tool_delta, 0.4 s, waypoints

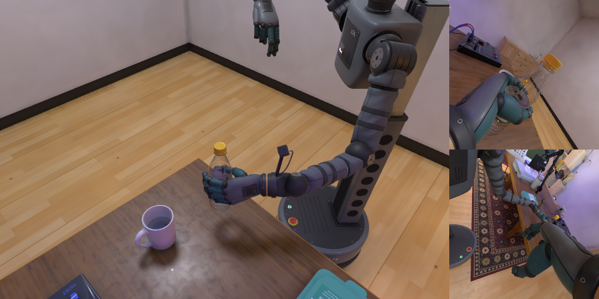R 144 444 994, 0 100 0, 15 0 -99, 73, tips 15 3 124, 24 90 125, 6 91 125, -10 41 65, -22 40 59. L -32 619 593, -73 20 66, 68 10 72, 25, tips 16 -24 123, 21 -67 124, 4 -62 124, -13 -68 121, -27 -76 109. Camera 769, 0 67 74, 100 0 0

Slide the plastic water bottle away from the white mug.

R500500500500500500501t500500500i500500500m500500500r500500500l500500499 L468383442548494489485t502474493i500514497m499504498r500505499l501502500
